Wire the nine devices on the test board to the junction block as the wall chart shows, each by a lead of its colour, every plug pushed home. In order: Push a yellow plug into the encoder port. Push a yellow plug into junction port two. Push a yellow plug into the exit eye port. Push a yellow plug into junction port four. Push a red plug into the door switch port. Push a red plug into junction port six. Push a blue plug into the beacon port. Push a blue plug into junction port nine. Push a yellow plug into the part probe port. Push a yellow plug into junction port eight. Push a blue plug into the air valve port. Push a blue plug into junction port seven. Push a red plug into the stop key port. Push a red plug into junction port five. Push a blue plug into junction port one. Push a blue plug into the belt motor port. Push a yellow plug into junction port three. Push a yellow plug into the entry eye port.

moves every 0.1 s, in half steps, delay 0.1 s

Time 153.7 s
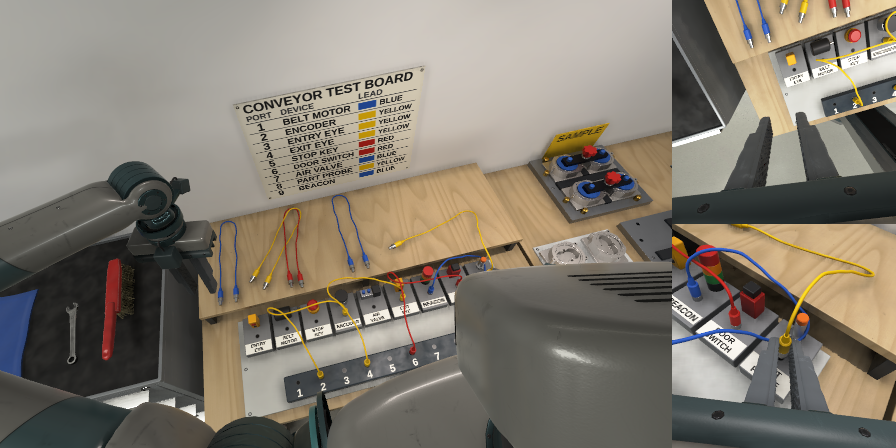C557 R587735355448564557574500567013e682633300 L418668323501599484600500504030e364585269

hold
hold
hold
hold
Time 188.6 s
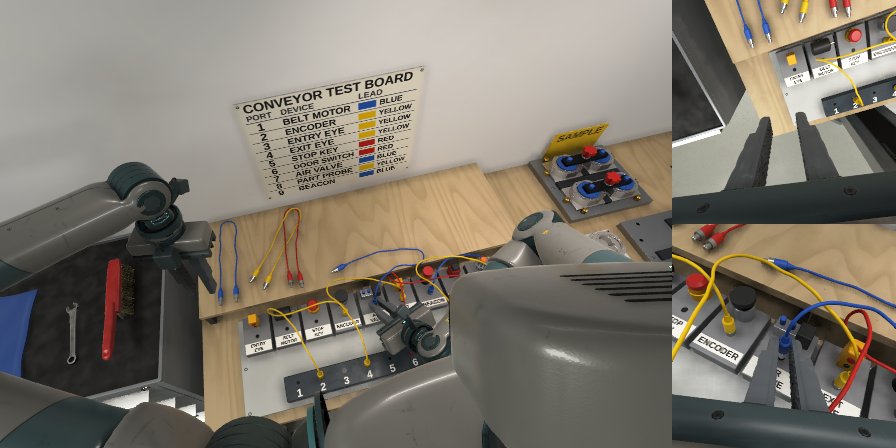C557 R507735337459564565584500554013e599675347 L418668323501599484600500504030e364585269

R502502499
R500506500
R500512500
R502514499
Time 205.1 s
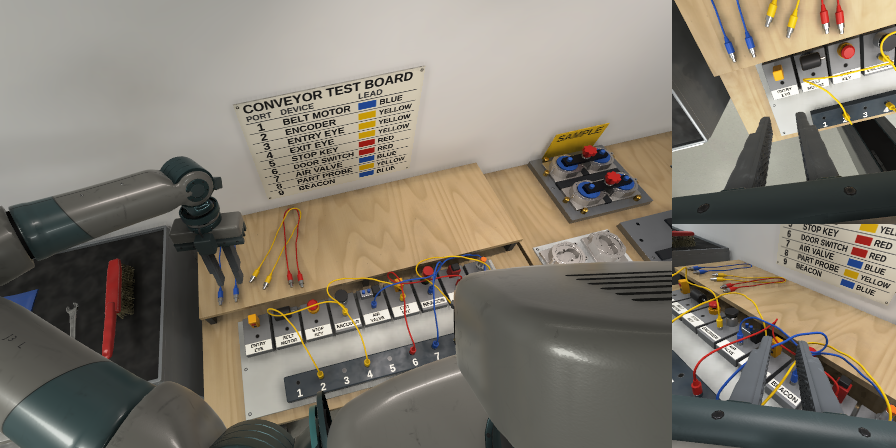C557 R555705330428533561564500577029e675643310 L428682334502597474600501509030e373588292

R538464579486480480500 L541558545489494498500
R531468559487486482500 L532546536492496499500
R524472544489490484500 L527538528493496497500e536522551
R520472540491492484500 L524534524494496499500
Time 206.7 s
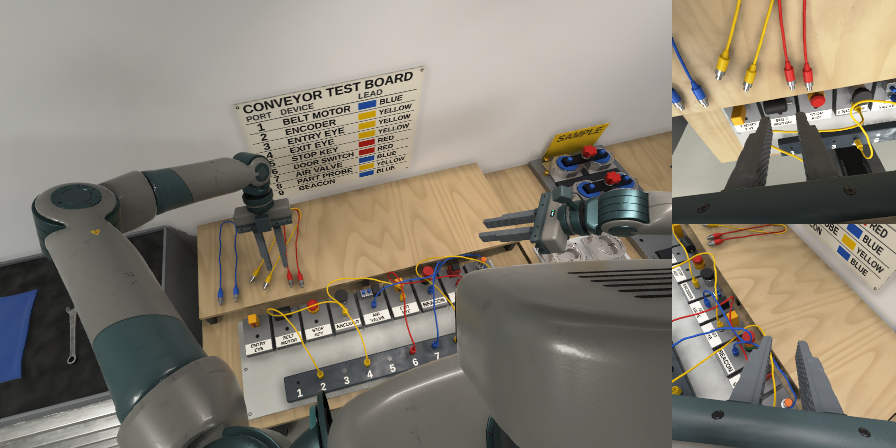C557 R574686363439573531545499589029e685607303 L447709355508590457598500518030e398608325

R542440536492488481500 L534550538492496499500
R539440531492488486500 L532544536493496497500e563542541
R533448523495490489500 L525536529496496498500e552536532
R527458518497490492500 L519528521497496500500
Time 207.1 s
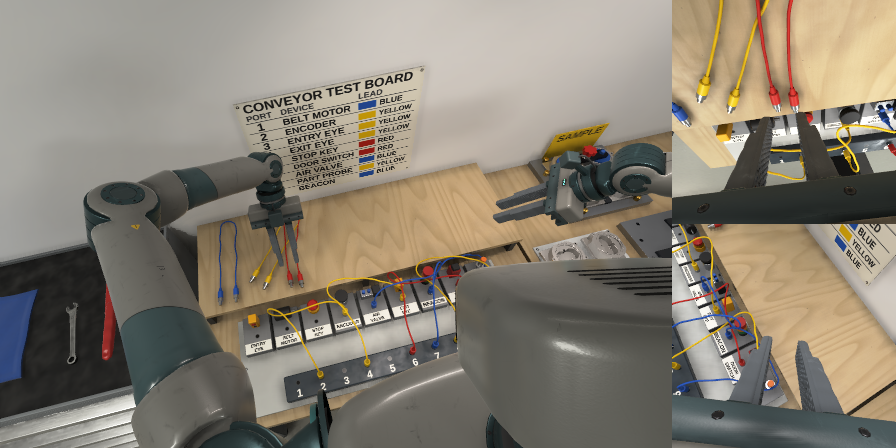C557 R581677370445580523538499592029e685604303 L453717362510587452598500520030e408616332

R516474509 L511518512
hold
R499494498
L498498497
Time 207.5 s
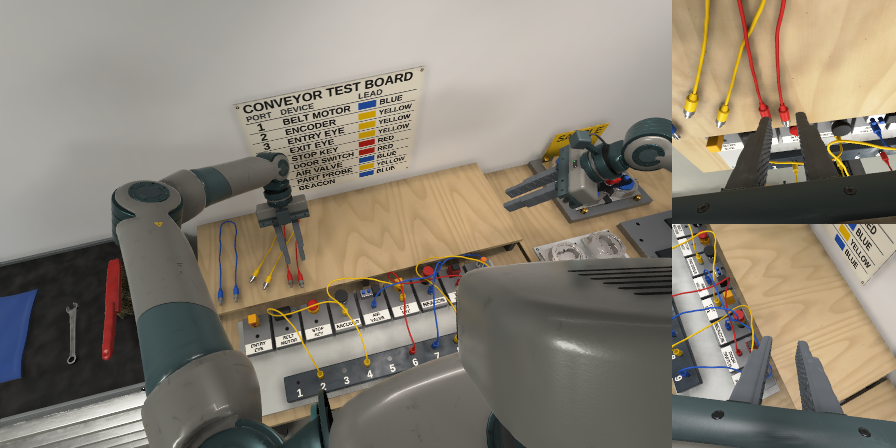C557 R584673372446582521535500594029e685604303 L455720364511586451598500522030e411618333

hold
hold
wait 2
R496500498 L498498497
hold
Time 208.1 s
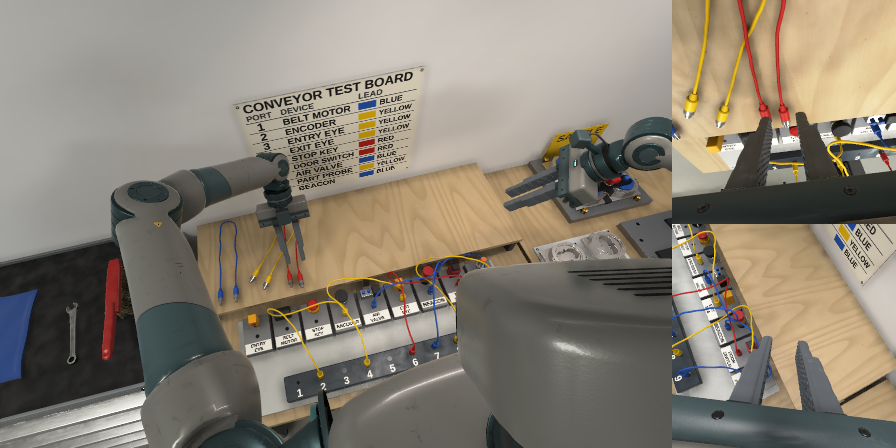C557 R584673372446582521535499594029e685604303 L455720364510587451598500522030e411618333

hold
hold
L501506484493500497490
L505514469485498496500
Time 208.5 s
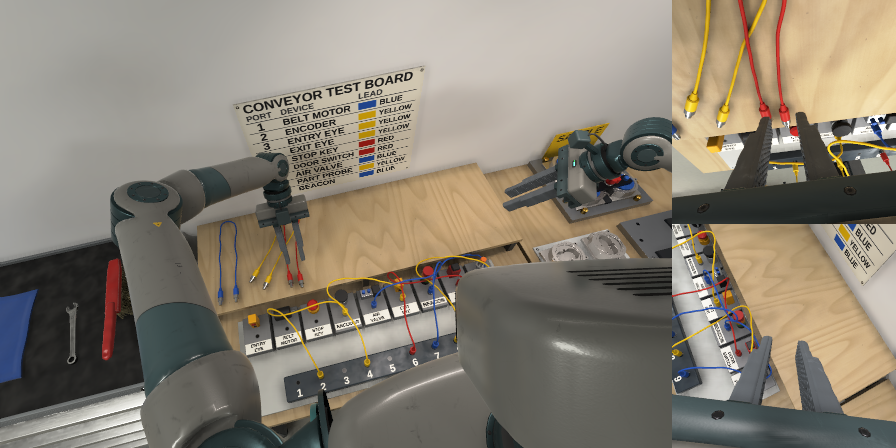C557 R584673372446582521535499594029e685604303 L455720364511587451598500522030e411618333

L507524458479498495500
L507528458479498495500
L506538464482498495500
L505542469485498496500
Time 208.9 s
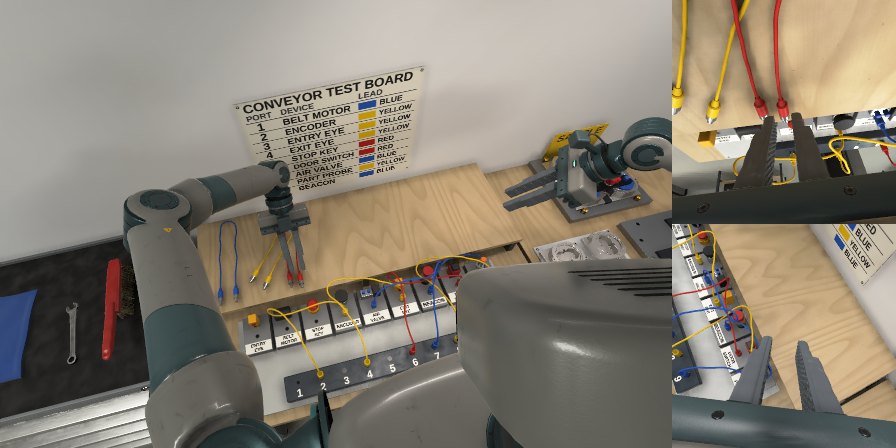C557 R584673372446582521535499594029e685604303 L456725357514579441597500523020e413626333

L503536481
L502524489
L499512496
hold
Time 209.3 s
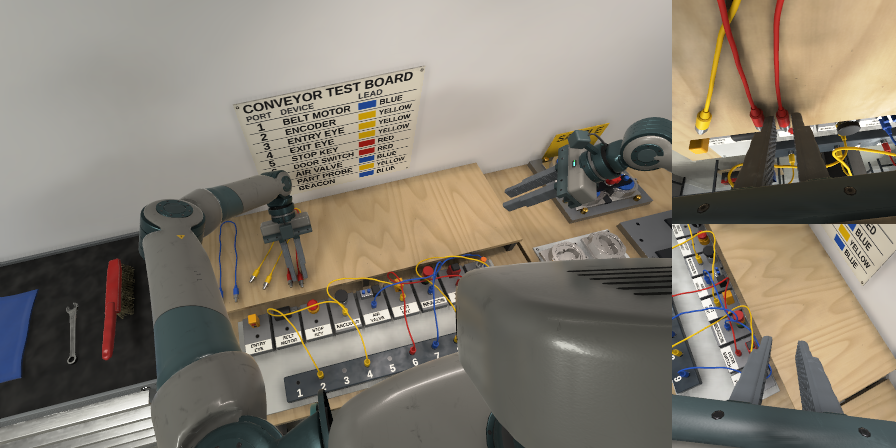C557 R584673372446582521535499594029e685604303 L457730355515577437597500524020e415631333

hold
L499498498500500500480
hold
hold
hold
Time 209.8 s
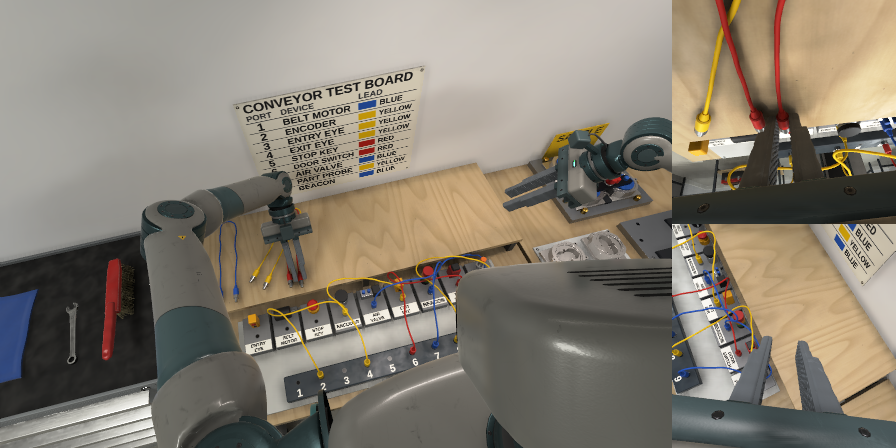C557 R584673372446582521535499594029e685604303 L457731355515577437597500524014e416632333

hold
hold
hold
hold
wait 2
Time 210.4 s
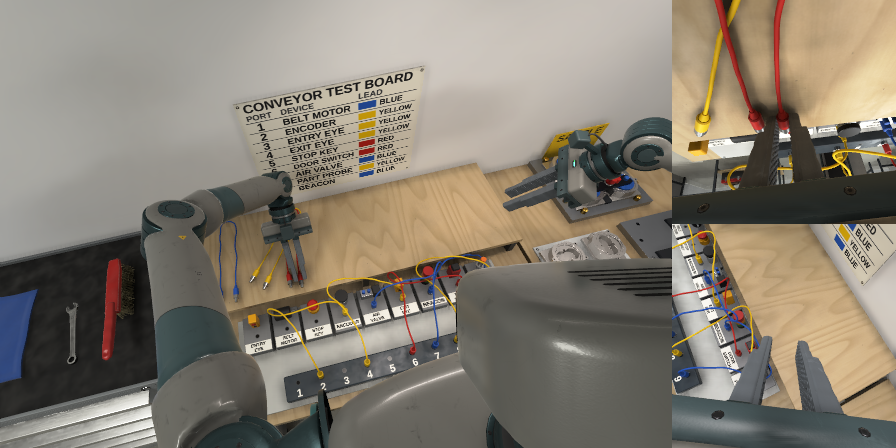C557 R584673372446582521535499594029e685604303 L457731355515577437597500524014e416632333

L499498496
L500494490
L503490483
L506486474e489486498
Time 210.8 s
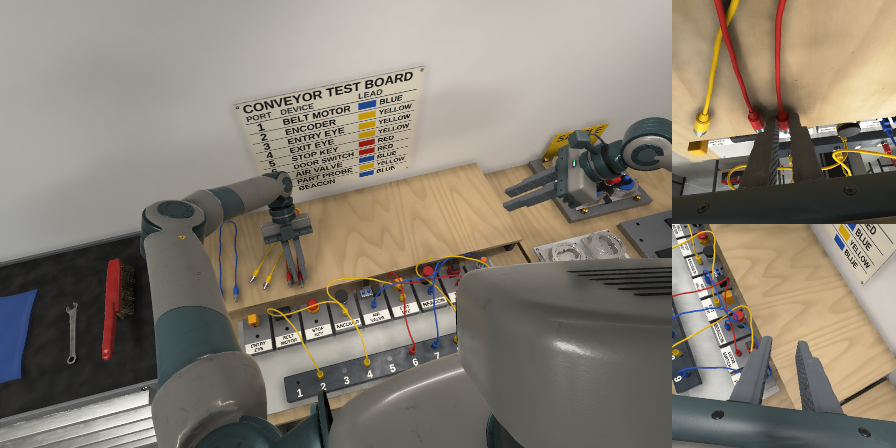C557 R584673372446582521535499594029e685604303 L457731355515577437597500523014e415631333

L510488466e484484494
L514490461e483488493
L514494461e485494493
R498496497 L509496474
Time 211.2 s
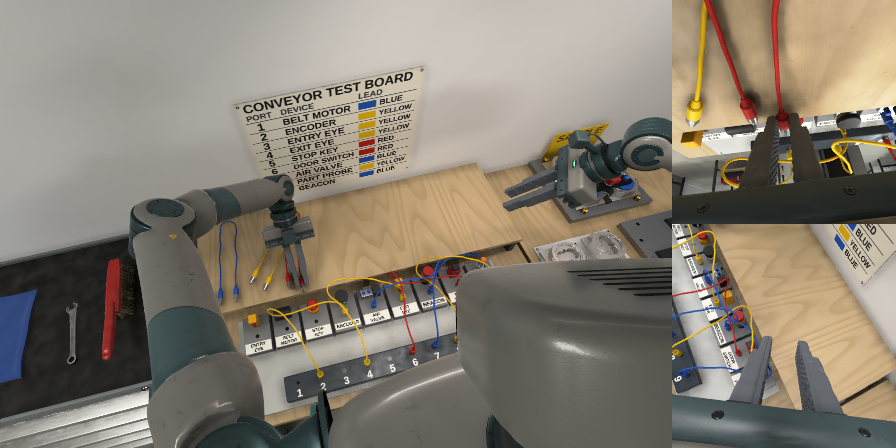C557 R584673372446582521535500594029e685604303 L459729349515577438597500523014e411628332

L504498485
hold
hold
hold
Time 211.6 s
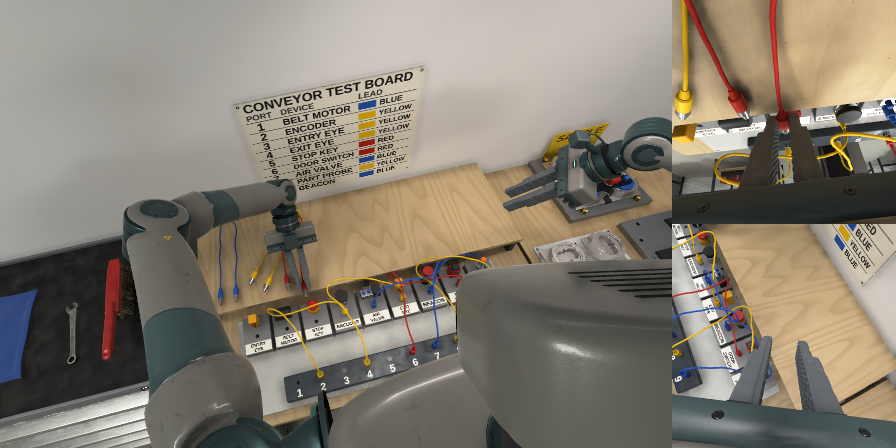C557 R584673372446582521535499594029e685604303 L460729347515577437597500524014e411628331

hold
hold
hold
hold
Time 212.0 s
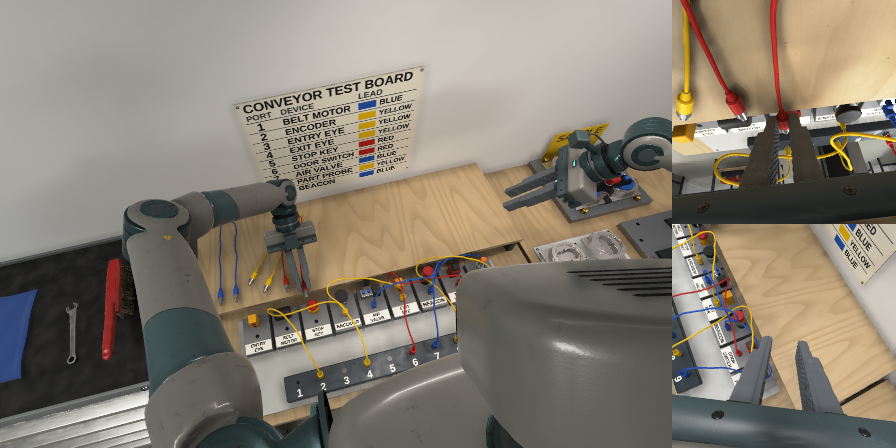C557 R584673372446582521535499594029e685604303 L460729347515577437597500524014e411628331

hold
hold
hold
hold
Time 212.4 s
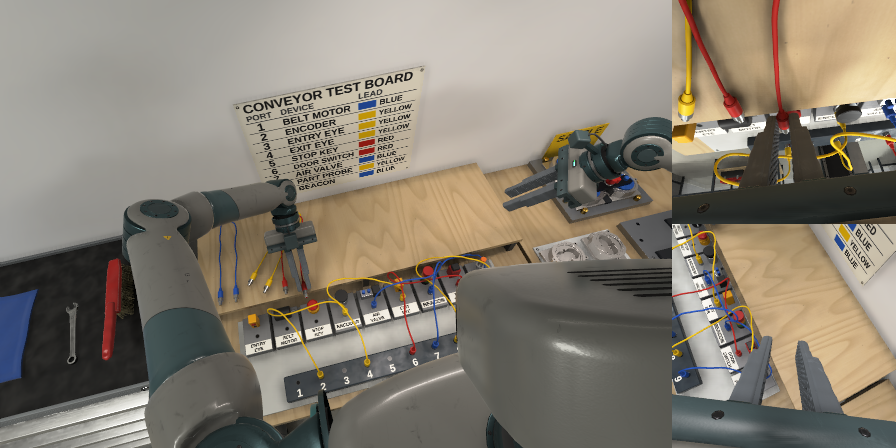C557 R584673372446582521535499594029e685604303 L460729347515577437597500524014e411628331

hold
hold
hold
hold
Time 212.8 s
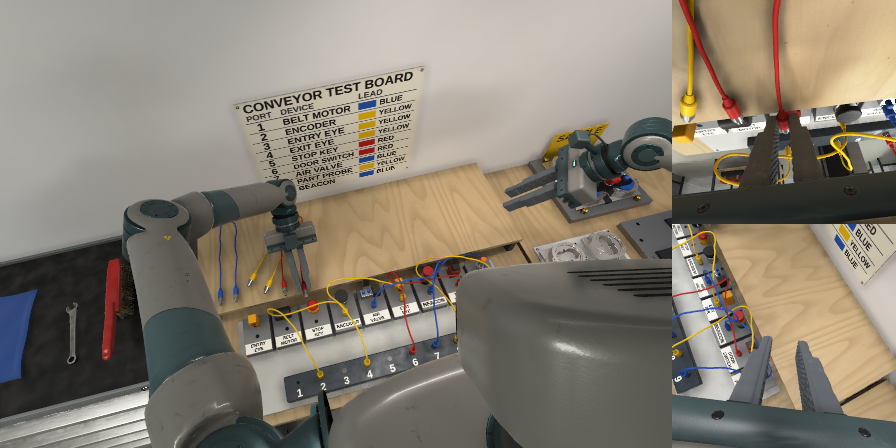C557 R584673372446582521535499594029e685604303 L460729347515577437597500524014e411628331

hold
hold
hold
hold
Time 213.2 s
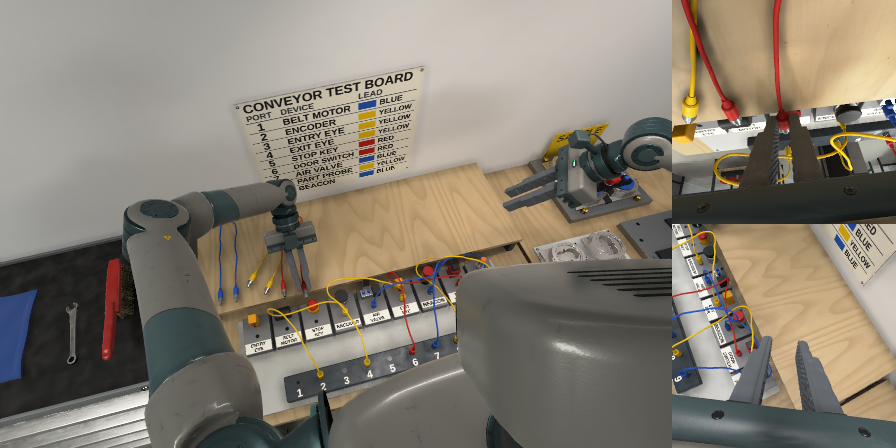C557 R584673372446582521535499594029e685604303 L460729347515577437597500524014e411628331

hold
hold
hold
hold
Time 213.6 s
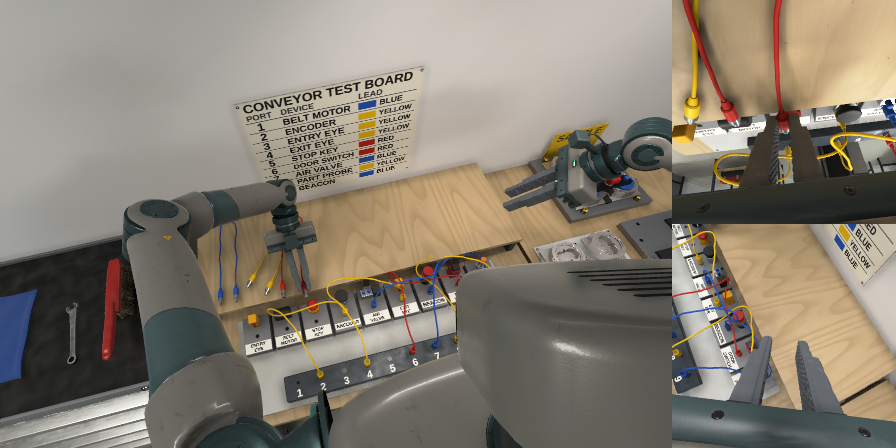C557 R584673372446582521535499594029e685604303 L460729347515577437597500524014e411628331

hold
hold
hold
hold
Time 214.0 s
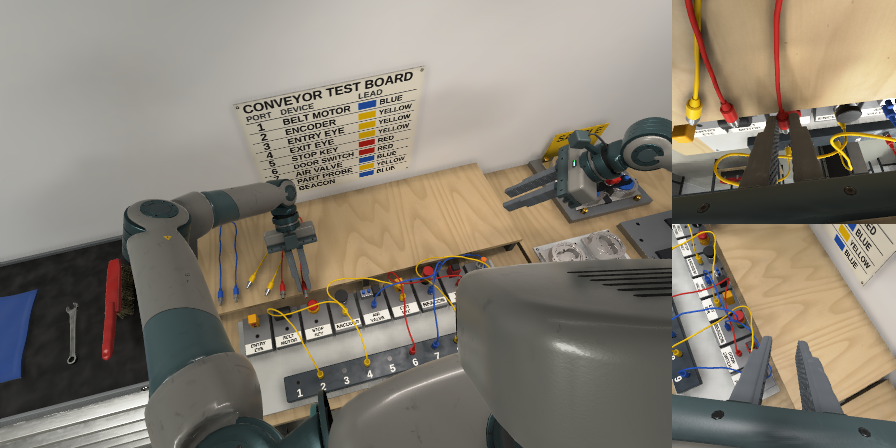C557 R584673372446582521535499594029e685604303 L460729347515577437597500524014e411628331

hold
hold
hold
hold
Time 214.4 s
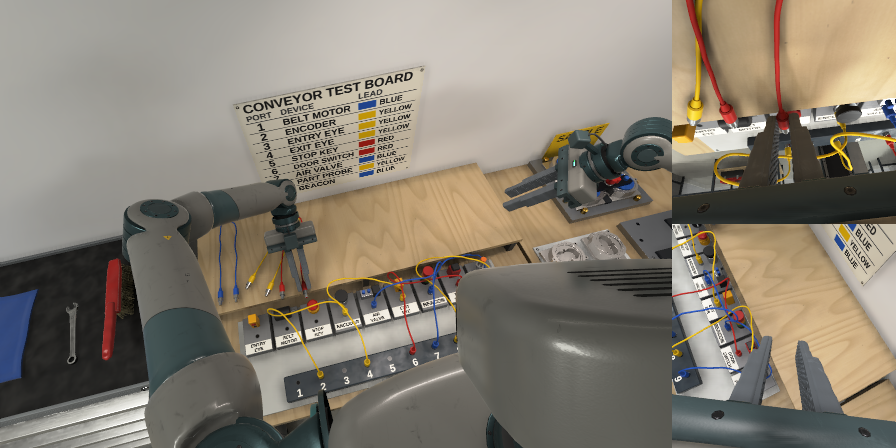C557 R584673372446582521535499594029e685604303 L460729347515577437597500524014e411628331

hold
hold
hold
hold
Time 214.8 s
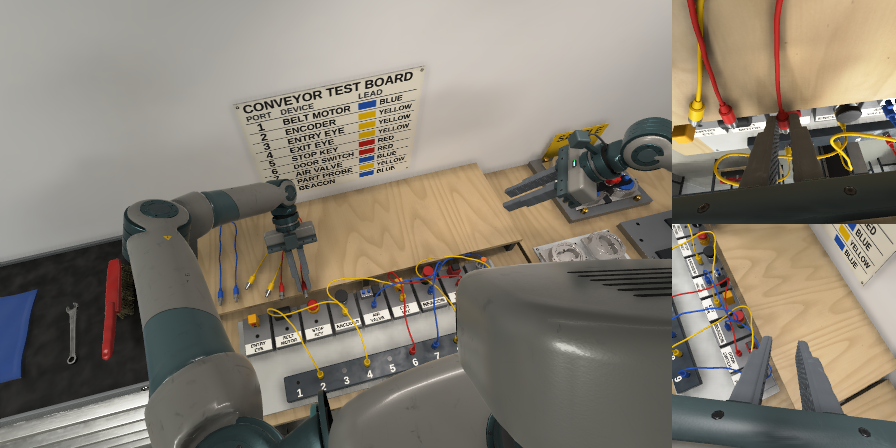C557 R584673372446582521535499594029e685604303 L460729347515577437597500524014e411628331

hold
hold
hold
hold
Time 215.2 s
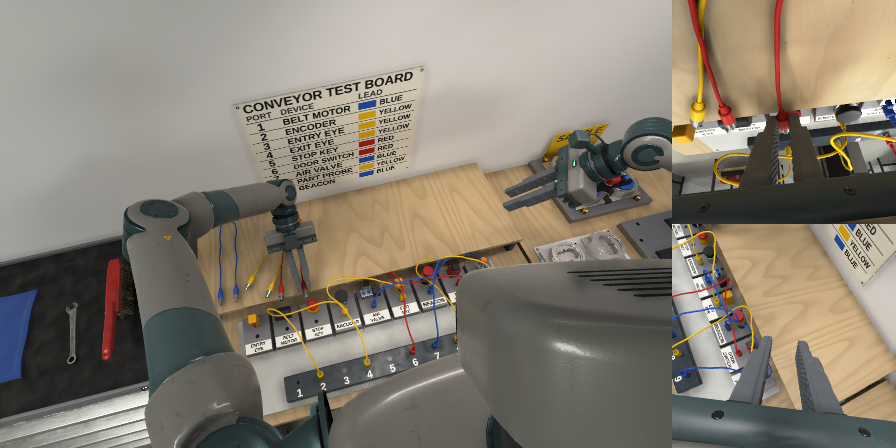C557 R584673372446582521535499594029e685604303 L460729347515577437597500524014e411628331

hold
hold
hold
hold
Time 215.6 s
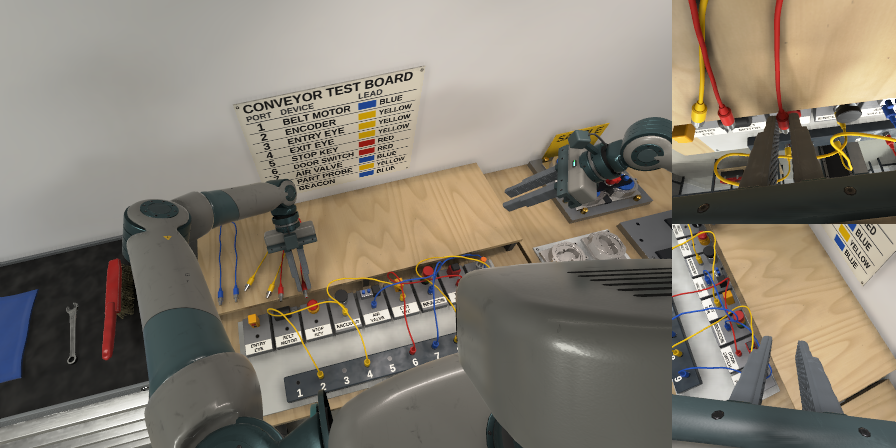C557 R584673372446582521535499594029e685604303 L460729347515577437597500524014e411628331

hold
hold
L499496498502500499500
L506490501510508500500
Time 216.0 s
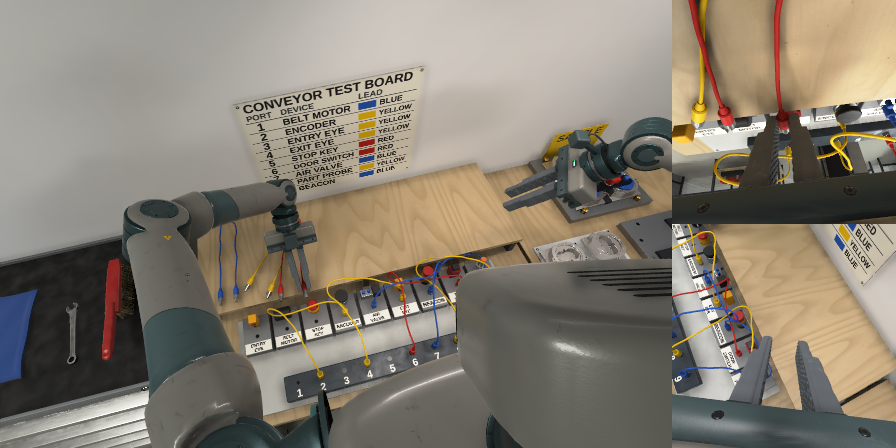C557 R584673372446582521535499594029e685604303 L460729347515577437597500524014e411628331

L512482506519516503500
L523474516528522505500
L528468527532526504500
L530466540531526503500
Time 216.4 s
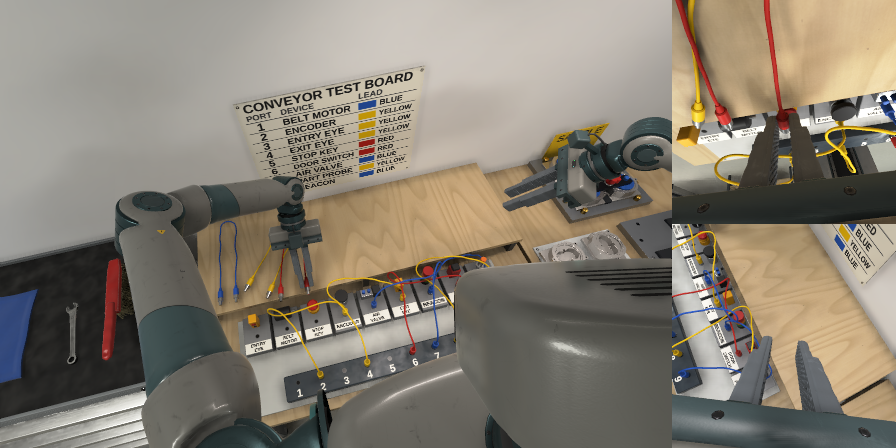C557 R584673372446582521535499594029e685604303 L463726349508584446599500514014e410623332

L527468549530524501500e521456520
L522472553524518500500e527462521
L517478552520514501500e523472516
L513484547514510500500e526484516
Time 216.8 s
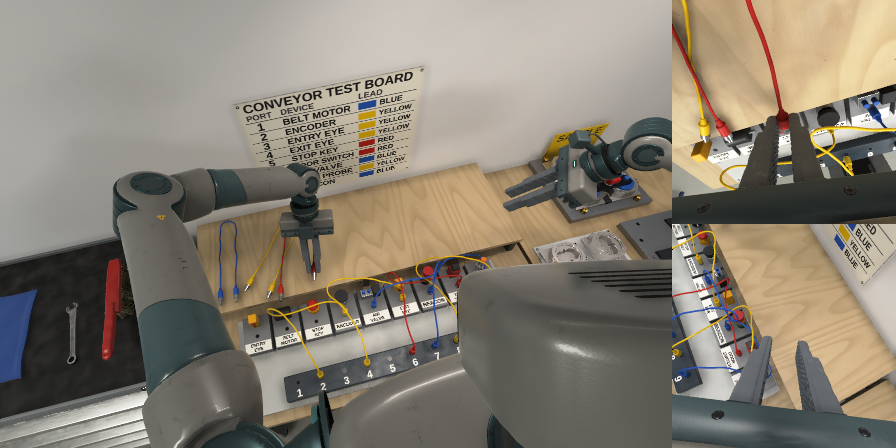C557 R584673372446582521535499594029e685604304 L468720359500592461600499499014e414613336

L510490535512508499500e517494510
L505494521507504500500
L503496508
hold
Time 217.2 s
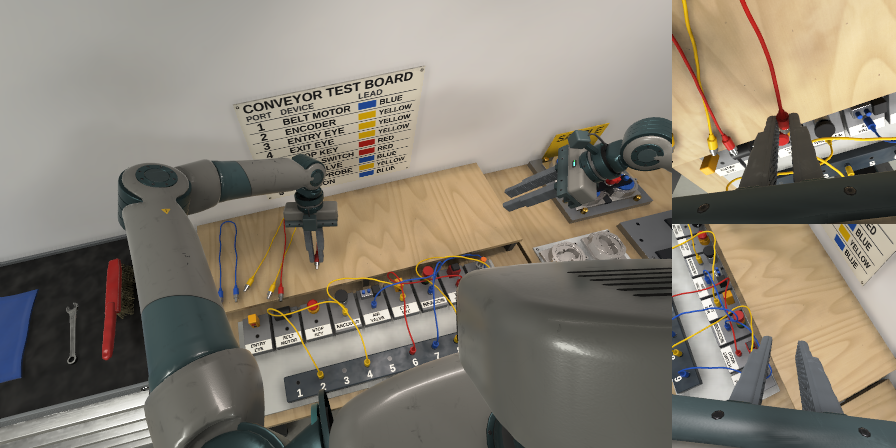C557 R584673372446582521535500594029e685604303 L470719364499594466600500496014e416612337

hold
hold
hold
hold
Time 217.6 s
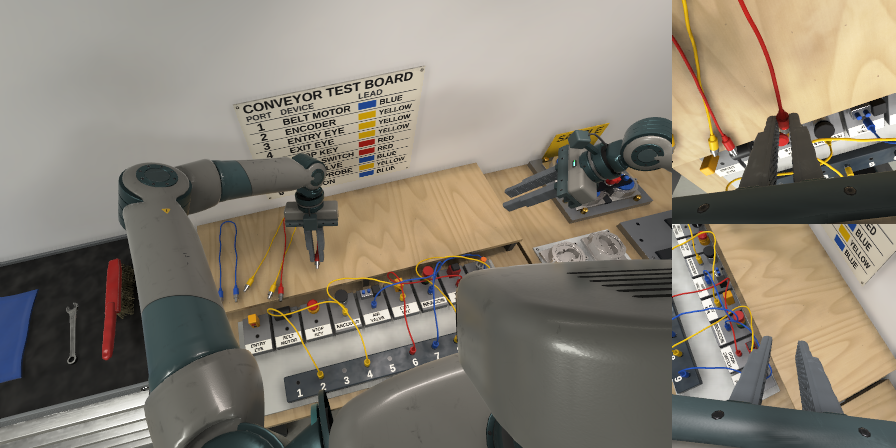C557 R584673372446582521535499594029e685604303 L470719364499594466600500496014e416612337

hold
hold
hold
hold
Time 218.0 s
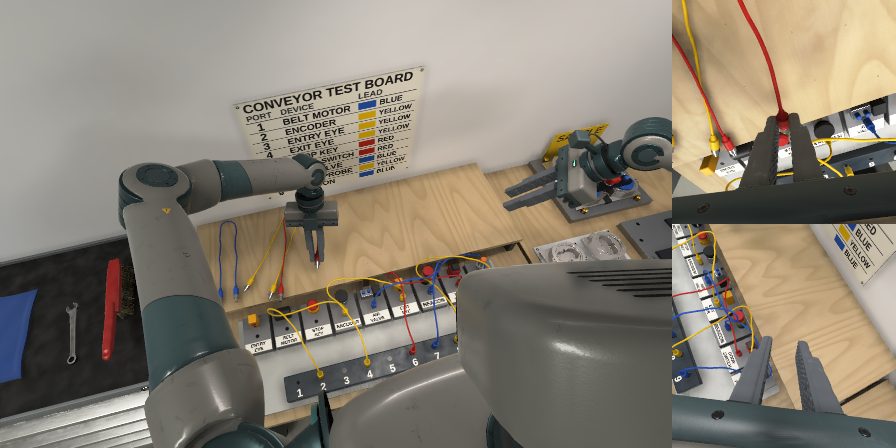C557 R584673372446582521535499594029e685604303 L470719364499594466600500496014e416612337

hold
hold
hold
hold
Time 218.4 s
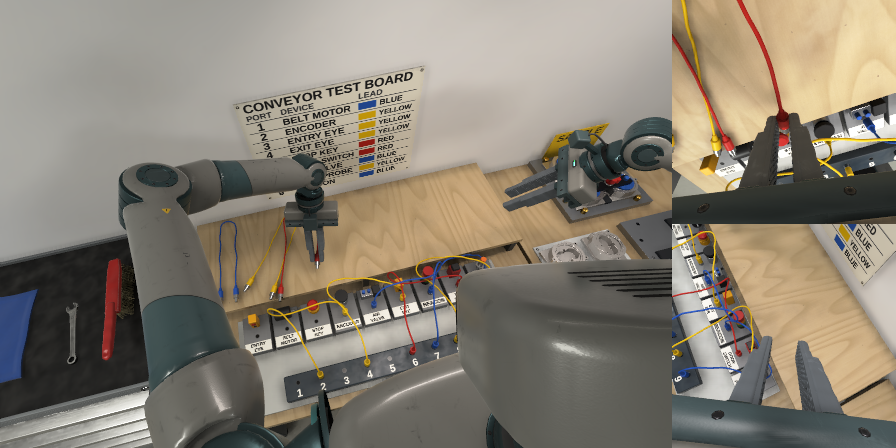C557 R584673372446582521535499594029e685604303 L470719364499594466600500496014e416612337

hold
hold
hold
hold
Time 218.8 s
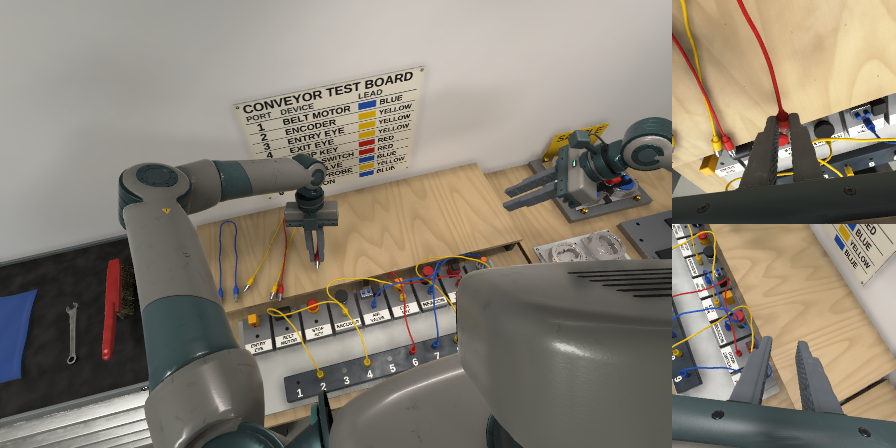C557 R584673372446582521535499594029e685604303 L470719364499594466600500496014e416612337

hold
L507480495510496500500
L515464494523494501500
L528458491534490500500
L536464485542488500500
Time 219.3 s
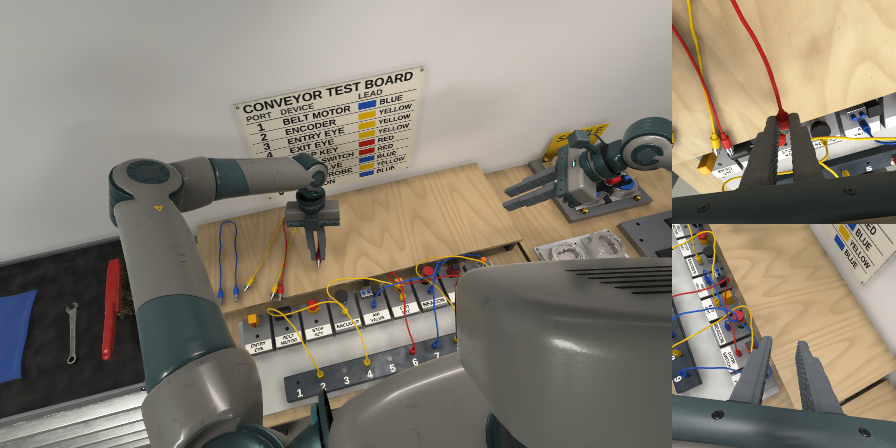C557 R584673372446582521535500594029e685604303 L472715364499597477600501499014e413606335

L543474482544488501500
L548480481546490500500
L548484481546492500500
L546486482546492502500
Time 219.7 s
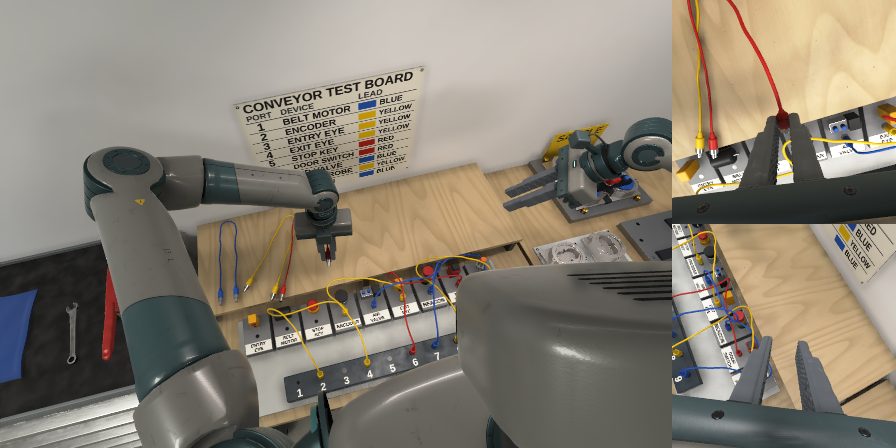C557 R584673372446582521535499594029e685604303 L480711361499600504600501506014e412600334

L539488483546490502500
L531490481547490504500
L510494479547490504500e518536512
L491496477548490506500
